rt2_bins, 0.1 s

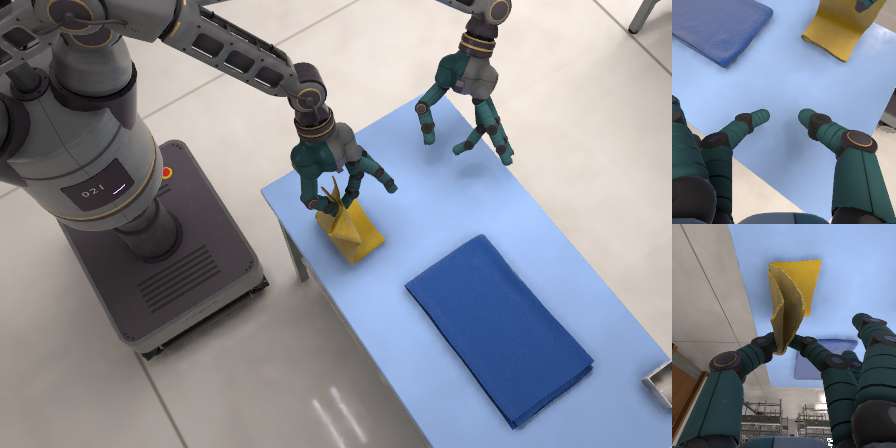R 534 470 978, 34 -3 -94, 0 100 -3, 2, tips 0 -18 233, 37 124 232, 0 12 235, -37 124 232. L 508 812 895, 37 -54 -76, -83 -56 0, 49, tips 0 40 231, 37 -164 206, 0 -38 234, -37 -161 209. Camera 1093 177 2396, -34 17 -93, 54 84 -5

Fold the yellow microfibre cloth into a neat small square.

0 128 132 138 127 128 128 255 128 129 128 128 128 128 128 127 128 128 128 128 119 129 127 124 125 129 192 128 128 128 128 128 128 128 128 128 128 128 128
